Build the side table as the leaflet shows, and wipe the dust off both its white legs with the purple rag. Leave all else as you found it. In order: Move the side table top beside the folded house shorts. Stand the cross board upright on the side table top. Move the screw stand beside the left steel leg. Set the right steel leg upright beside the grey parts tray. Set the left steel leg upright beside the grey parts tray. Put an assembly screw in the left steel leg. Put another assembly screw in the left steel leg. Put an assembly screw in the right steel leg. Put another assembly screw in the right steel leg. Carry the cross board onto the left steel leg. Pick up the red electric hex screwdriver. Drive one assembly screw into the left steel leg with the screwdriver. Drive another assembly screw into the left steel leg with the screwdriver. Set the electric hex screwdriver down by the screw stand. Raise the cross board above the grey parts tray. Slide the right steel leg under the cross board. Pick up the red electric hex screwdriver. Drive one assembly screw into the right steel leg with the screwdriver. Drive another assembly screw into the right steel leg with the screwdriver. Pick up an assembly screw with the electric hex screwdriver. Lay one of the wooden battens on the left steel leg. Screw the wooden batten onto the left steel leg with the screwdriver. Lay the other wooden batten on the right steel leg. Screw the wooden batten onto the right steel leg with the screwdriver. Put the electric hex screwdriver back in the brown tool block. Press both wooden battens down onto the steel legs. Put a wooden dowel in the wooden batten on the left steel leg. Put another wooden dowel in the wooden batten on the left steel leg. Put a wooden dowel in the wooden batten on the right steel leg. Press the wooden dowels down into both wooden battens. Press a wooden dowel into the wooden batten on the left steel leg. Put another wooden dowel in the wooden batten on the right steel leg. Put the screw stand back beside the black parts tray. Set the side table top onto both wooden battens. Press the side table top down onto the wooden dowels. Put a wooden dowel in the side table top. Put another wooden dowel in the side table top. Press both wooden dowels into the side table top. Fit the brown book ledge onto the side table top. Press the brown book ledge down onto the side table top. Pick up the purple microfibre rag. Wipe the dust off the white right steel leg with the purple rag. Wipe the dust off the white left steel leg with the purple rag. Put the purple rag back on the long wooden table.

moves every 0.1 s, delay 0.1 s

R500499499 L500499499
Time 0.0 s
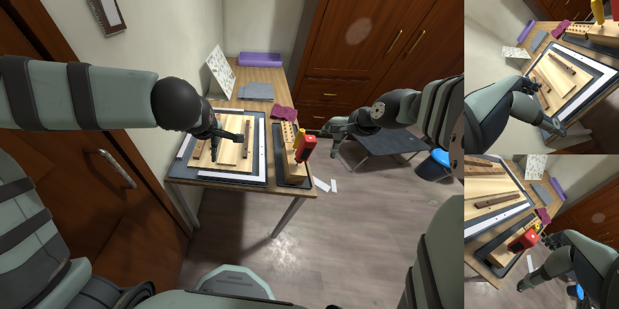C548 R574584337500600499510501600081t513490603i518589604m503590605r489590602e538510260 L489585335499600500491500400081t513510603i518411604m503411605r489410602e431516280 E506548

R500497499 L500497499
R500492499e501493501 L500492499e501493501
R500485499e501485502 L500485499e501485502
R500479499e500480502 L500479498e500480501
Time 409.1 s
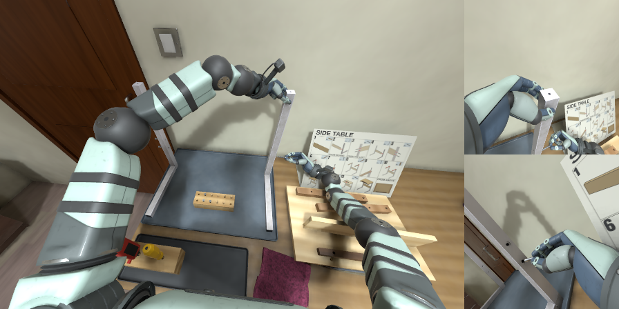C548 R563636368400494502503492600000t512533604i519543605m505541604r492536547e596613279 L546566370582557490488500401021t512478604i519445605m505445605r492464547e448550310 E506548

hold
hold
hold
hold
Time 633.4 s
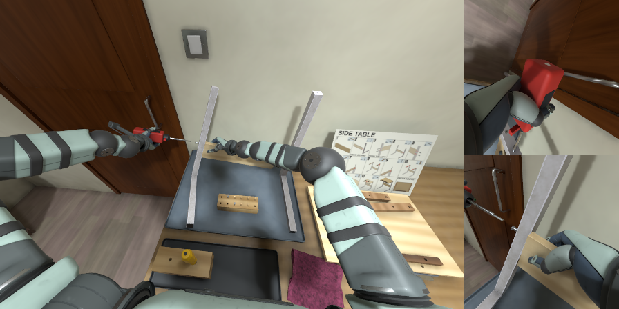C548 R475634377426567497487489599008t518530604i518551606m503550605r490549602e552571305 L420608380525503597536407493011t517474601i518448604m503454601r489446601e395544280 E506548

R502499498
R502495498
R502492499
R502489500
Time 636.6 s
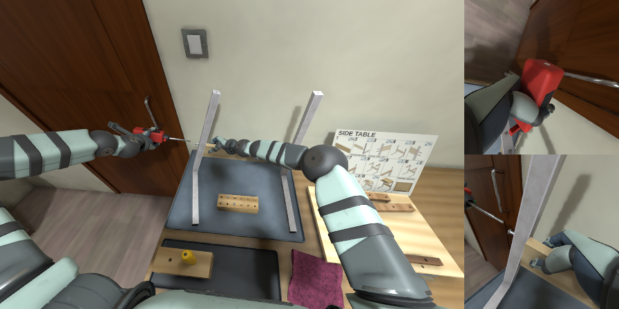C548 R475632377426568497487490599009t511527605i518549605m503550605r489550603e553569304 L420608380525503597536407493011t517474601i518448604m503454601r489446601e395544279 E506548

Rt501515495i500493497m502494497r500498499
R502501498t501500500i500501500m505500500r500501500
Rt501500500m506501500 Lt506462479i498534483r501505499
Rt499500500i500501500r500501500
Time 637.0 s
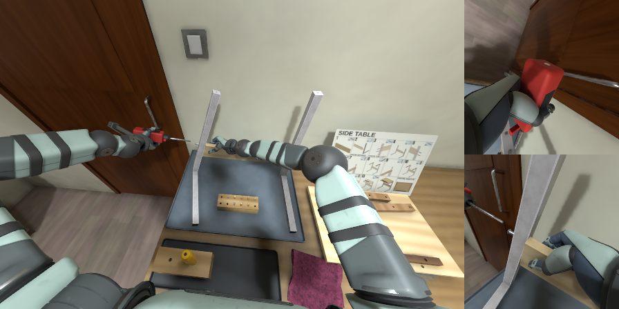C548 R475633377426568497487490599013t513525605i518550605m506551605r489551603e553569304 L420608380525503597536407493011t517474601i518448604m503454601r489446601e395544279 E506548

Rm501501500r500501500
Rt499498499i500503500m501503500r500503500
Rt500494499i499507500m500508500r500507499
Rt500491499i499511500m499510500r500508499
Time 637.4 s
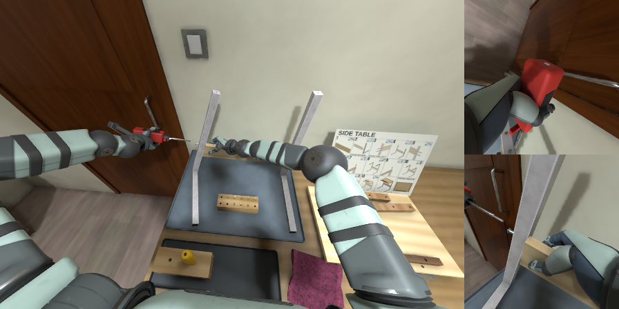C548 R475633377427568497487490599017t512524605i519552605m508553605r489554603e553569304 L420608380525503597536407493011t517474601i518449604m503454601r490446601e395544279 E506548

Rt500491499i499511500m497511500r500509500
Rt500492500i500511500m498511500r500510500
Rt500491500i500511500m499511500r500511500
Rt500490500i500511500m498512500r500511500
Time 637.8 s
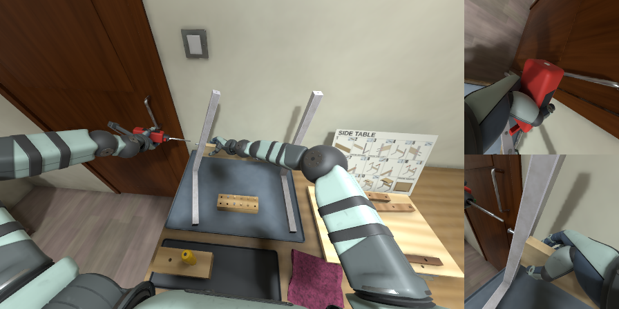C548 R475633377427568497487490599041t512513604i518566605m506567605r489566602e553569304 L420608380525503597536407493011t517474601i518449604m503454601r490446601e395544279 E506548

Rt500491500i500509500m498509500r500509500
Ri500504500m498505500
Rm499501500
Rm500499500
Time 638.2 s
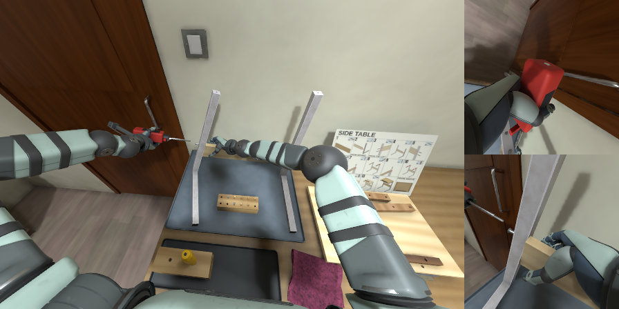C548 R475633377427568497487490599061t512503604i518576605m504576605r489576602e553569304 L420608380525503597536407493011t517474601i518449604m503454601r490446601e395544279 E506548

hold
Rm500499500
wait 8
Lt505462480r500506498
hold
hold
R501498499501499500500
R501497499502498501500
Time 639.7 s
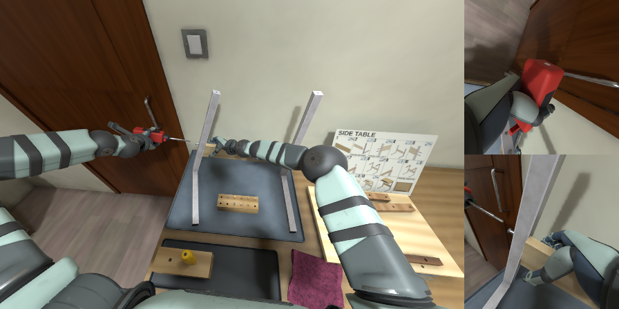C548 R475633377427568497487490599061t512503604i518576605m504576605r489576602e553570304 L420608380525503597536407493011t517475601i518449604m503454601r490446601e395544279 E506548

R502495499503496503500
R503493499505494504500
R502491499506492505500
R502490500507491506500
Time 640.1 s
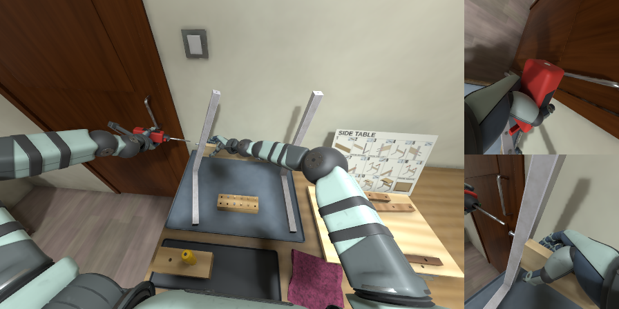C548 R475631377424565495480484597061t512503604i518576605m504576605r489576602e554572304 L420608380525503597536407493011t517475601i518449604m503454601r490446601e395544279 E506548

R502490500507491506500
R501490500506491506500
R501490499506492506500
R501491498506492506500
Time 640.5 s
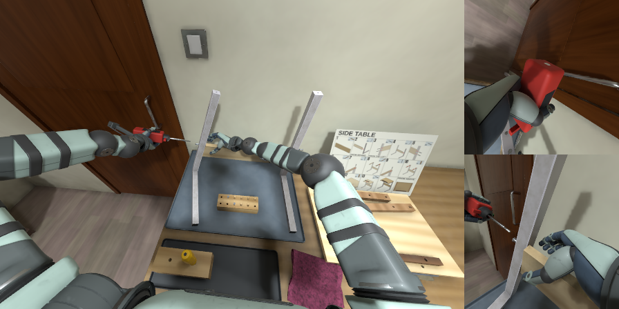C548 R475627378419558491469472591061t512503604i518576605m504576605r489576602e555580304 L420608380525503597536407493011t517475601i518449604m503454601r490446601e395544279 E506548

R500492499505493505500
R497494498503496503500
R495496497502498502500
R495496496
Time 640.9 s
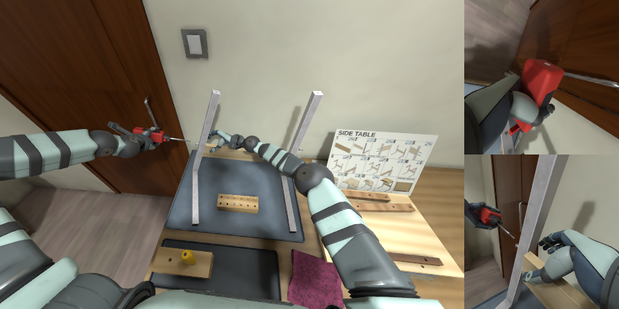C548 R474624378417554487464465586061t512503604i518576605m504576605r489576602e552586304 L420608380525503597536407493011t517475601i518449604m503454601r490446601e395544279 E506548

R497498496
R499498497
hold
hold
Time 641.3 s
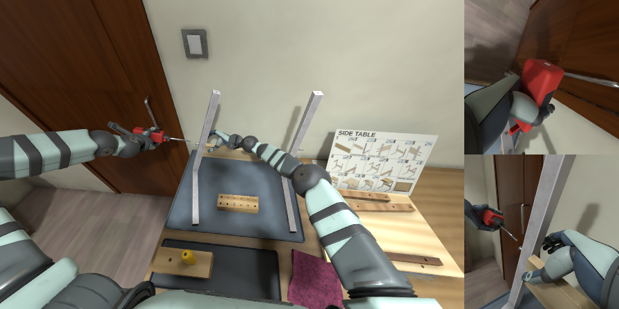C548 R473623377417554487464464586061t512503604i518576605m504576605r489576602e552586304 L420608380525503597536407493011t517475601i518449604m503454601r490446601e395544279 E506548

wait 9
R500497497t500504500i500496500m500496500r500496500
R500496497t500507500i500493500m500493500r500493500
Rt500510500i500490500m500490500r500490500
R501498498t500511500i500490500m500489500r500490500
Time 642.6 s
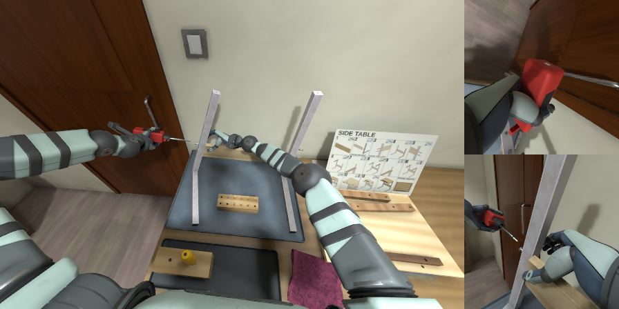C548 R472623377417554487464464586051t512507604i518571605m504571605r489571602e552585304 L420608380525503597536407493011t517475601i518449604m503454601r490446601e395544279 E506548

Rt501505500i500497500m500499500r500494500
Rt502521496i499489498m500495499r500495500
Rt504537486i499480494m500491497
Rt506547476i499472490m500486495
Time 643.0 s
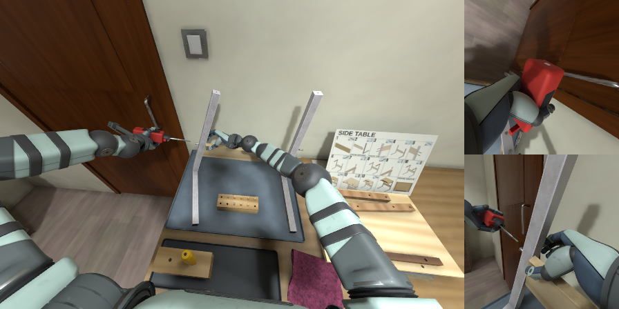C548 R472623377417554487464464586037t513515604i518564605m504565605r489563602e552585304 L420608380525503597536407493011t517475601i518449604m503454601r490446601e395544279 E506548

Rt505541479m500491497
Rt504538481i501469489m500489497r500498500
Rt503532486i502474493m501490498r500495500
Rt499496501i502495500m500502502r501500500
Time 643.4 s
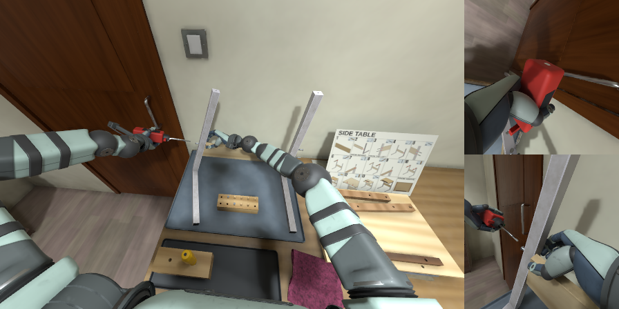C548 R472623377417554487464465586028t514521604i516565605m503558603r489560602e552585304 L420608380525503597536407493011t517475601i518449604m503454601r490446601e395544279 E506548

Ri501493500m500507503r500502500
Rt499496501
Ri501492500m500506502
Ri501492499m500502500
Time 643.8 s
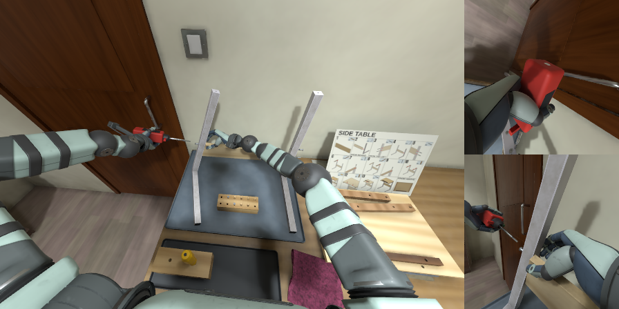C548 R472623377417554487464464586033t513516605i517564606m503559605r489561602e552585303 L420608380525503597536407493011t517475601i518449604m503454601r490446601e395544279 E506548

Ri501492499
Rt499503500
Rt499504500
Rt499505499i500492498
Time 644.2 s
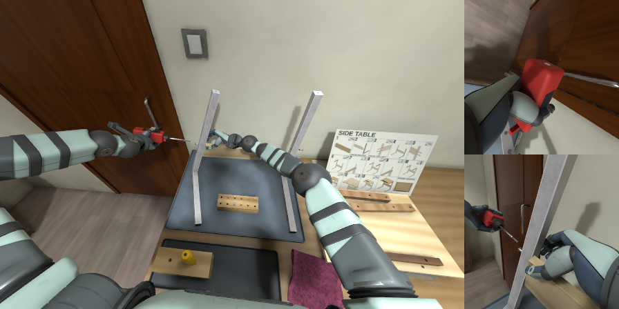C548 R472623377417554487464464586035t513514605i518562606m503561605r489561602e552585304 L420608380525503597536407493011t517475601i518449604m503454601r490446601e395544279 E506548

Rt499506499
Rt499506499
Rt499503499i500495499m500499500r500498500
Rt500502500i499498500m500496501r500495500
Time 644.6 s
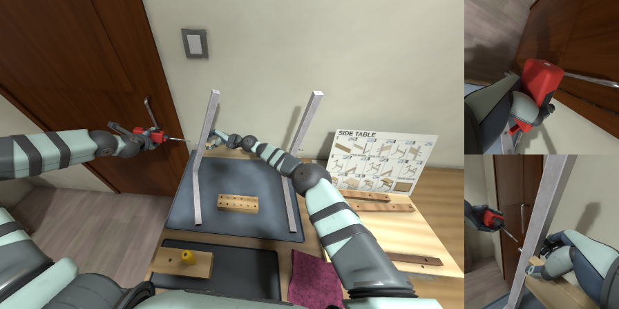C548 R472623377417554487464465586034t513515605i518562606m503561605r489561602e552585304 L420608380525503597536407493011t517475601i518449604m503454601r490446601e395544279 E506548

Ri499499500m500496500
Rt501514498i500492498m500498499r500496500
Rt502531490i500481495m500495497
Rt505545477i499471489m500490495r500499500
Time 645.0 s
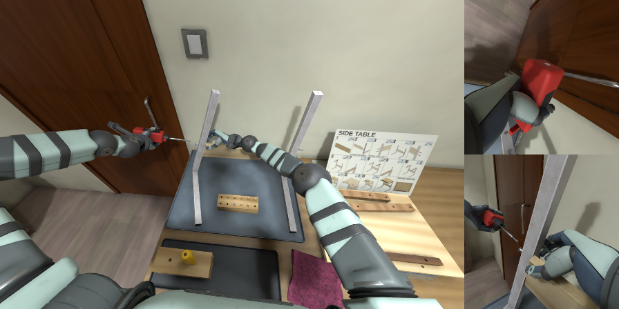C548 R472623377417554487464464586032t513515605i517563606m503557605r489556602e552585304 L420608380525503597536407493011t517475601i518449604m503454601r490446601e395544279 E506548

Rt505547473i499468487m500489495
Rt506545474i502464485m501491497
Rt505542476m501496499r500498500
Rt503536481i502466488m500500501
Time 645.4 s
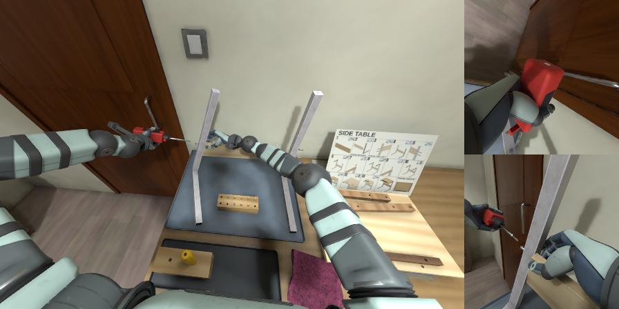C548 R472624377417554487464465586020t514523603i515565605m504546600r489556602e552585304 L420608380525503597536407493011t517475601i518449604m503454601r490446601e395544279 E506548

Rt501531486i501470491m500502502
Rt500525491i503475494m500504502
Rt500516495i505479496m500505502
Rt499508498i504483497m500507502
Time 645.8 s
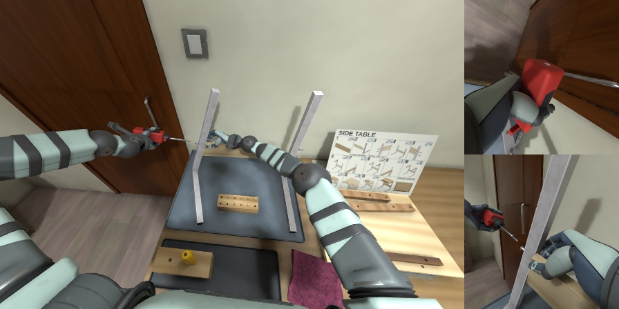C548 R472623377417554487464465586022t513522604i515566606m504548602r489554602e552585304 L420608380525503597536407493011t517475601i518449604m503454601r490446601e395544279 E506548

Rt500501501i501489499m500507503r500503500
Ri501488499
Rt499505500i501488499
Rt499508499i501487498
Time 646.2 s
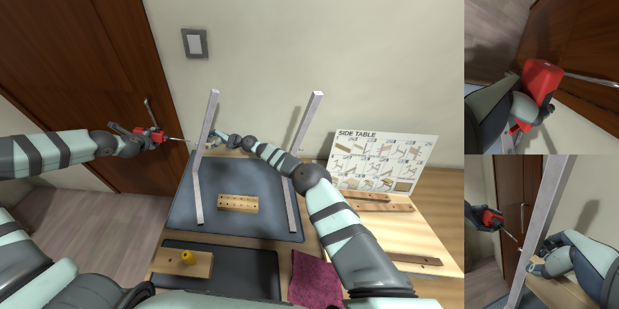C548 R472623377417554487464465586030t513516605i517562606m504556605r489556602e552585303 L420608380525503597536407493011t517475601i518449604m503454601r490446601e395544279 E506548

Rt499510498i501487497
Rt498511498i501486497
Rt498512498i501485496
Rt498514498
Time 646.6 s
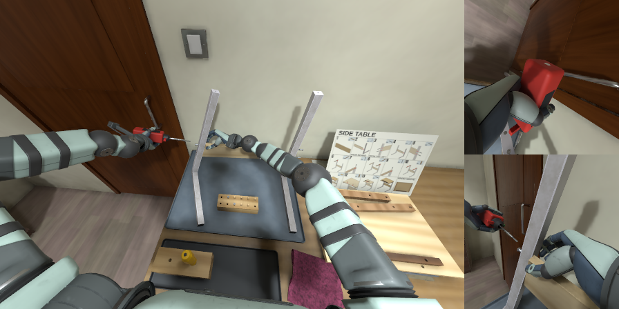C548 R472623377417554487464465586030t514516605i518561606m504556605r489557602e552585303 L420608380525503597536407493011t517475601i518449604m503454601r490446601e395544279 E506548

Rt498515497i500484495
Rt497517497i500484495
Rt497518496i499483495
Rt497519496i499482495
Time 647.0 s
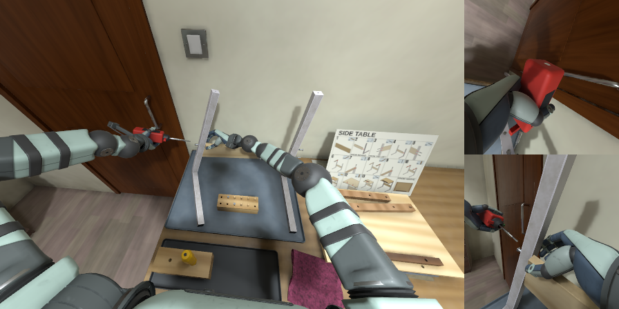C548 R472623377417554487464465586030t514516605i518561606m504556605r489557602e552585303 L420608380525503597536407493011t517475601i518449604m503454601r490446601e395544279 E506548

Rt497520495i499481494
Rt497521495i500480494
Rt497522495i500479494
Rt497523494i500479493
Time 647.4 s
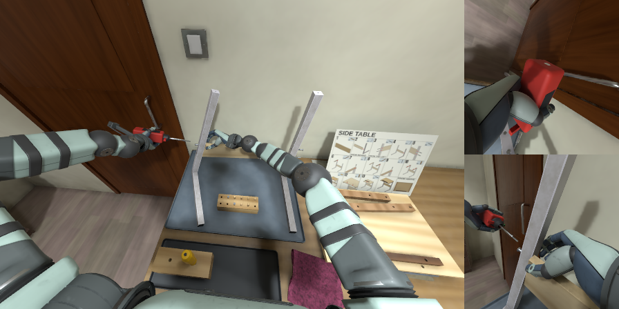C548 R472623377417554487464465586029t514516605i518561606m504556605r489557602e552585304 L420608380525503597536407493011t517475601i518449604m503454601r490446601e395544279 E506548

Rt497524494i499478493
Rt497525493i499477492
Rt497526492i499476492
Rt496527492
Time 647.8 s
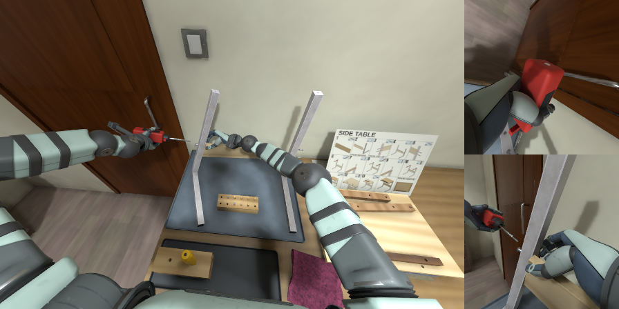C548 R472623377417554487464465586029t514517605i518561606m504556605r489557602e552585304 L420608380525503597536407493011t517475601i518449604m503454601r490446601e395544279 E506548

Rt496528491i499475491
Rt496529491i499474490
Ri498473490
Rt496530490i498472490
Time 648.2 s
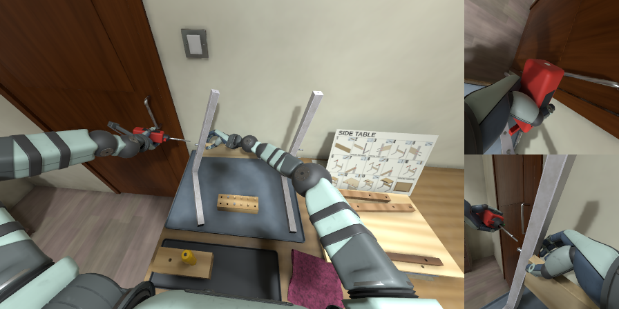C548 R472623377417554487464465587029t514517605i519561606m504556605r489557602e552585304 L420608380525503597536407493011t517475601i518449604m503454601r490446601e395544279 E506548

Rt497531489i499472489
Rt498532489i499471489 L502499497
Rt494534488i493471488 L503499494501498501500
Rt492536487i491471487 L503499492501497501500
